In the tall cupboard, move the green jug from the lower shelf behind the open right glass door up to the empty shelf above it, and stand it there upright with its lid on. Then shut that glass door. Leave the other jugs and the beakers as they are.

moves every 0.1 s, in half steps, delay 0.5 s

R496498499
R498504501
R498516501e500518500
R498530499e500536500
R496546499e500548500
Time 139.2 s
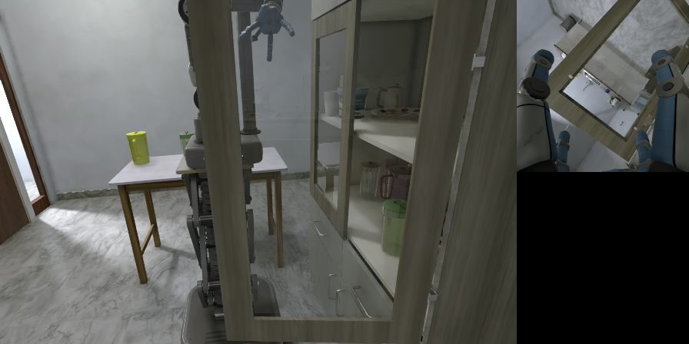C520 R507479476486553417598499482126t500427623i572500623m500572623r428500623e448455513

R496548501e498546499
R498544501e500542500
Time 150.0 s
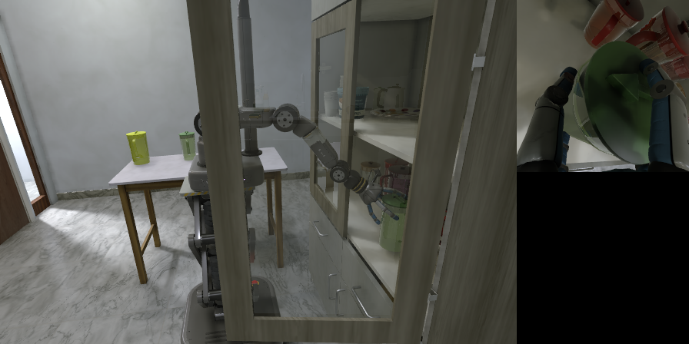C520 R613623478579557478473500404096t500454631i560500627m500562626r427500623e521543500

R416456489500506500500
R414450487500506500500
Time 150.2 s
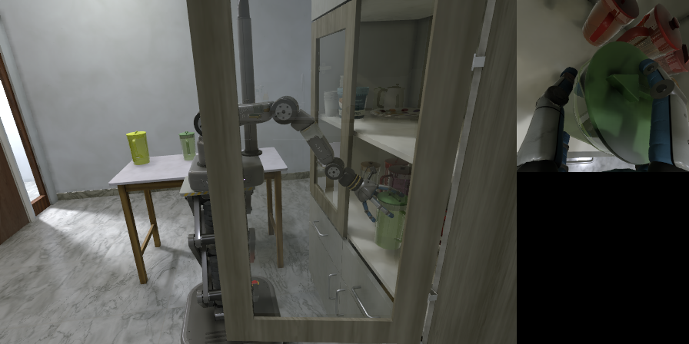C520 R607620477579557477472500404096t500454631i559500627m500563626r427500623e521536499

R414436487500504500500
R418424488500504500500
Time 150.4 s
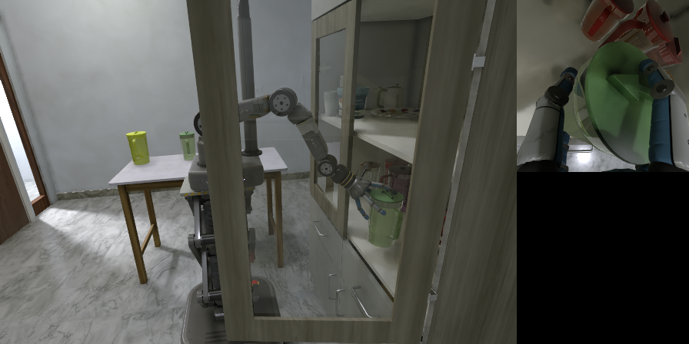C520 R600617476578557476470500404096t500454631i559500627m500563626r427500623e519529499

R430410489500504500500
R446400491500504500500
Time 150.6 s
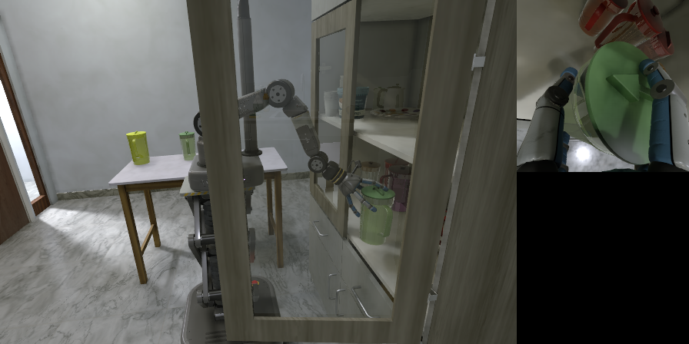C520 R591613475578557475469500405096t500454631i559500627m500563626r427500623e516522498

R462392494
R476388496
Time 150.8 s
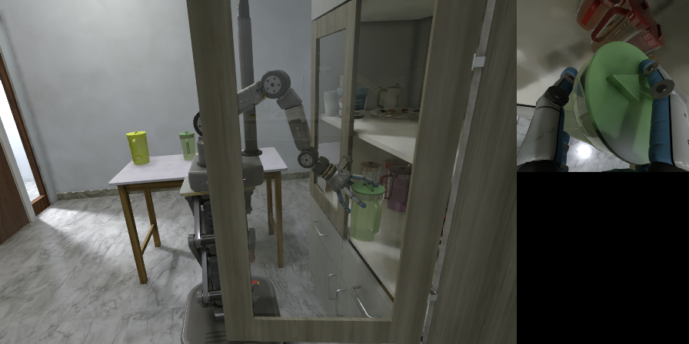C520 R584609473578557473467500405096t500454631i559500627m500563626r427500623e513514497

R488384497
R496384499
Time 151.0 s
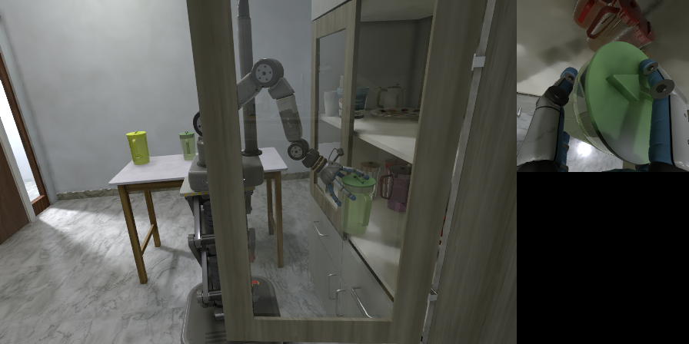C520 R573599472577557472466501406096t500454631i559500627m500563626r427500623e507505496

R500382500
R500382500
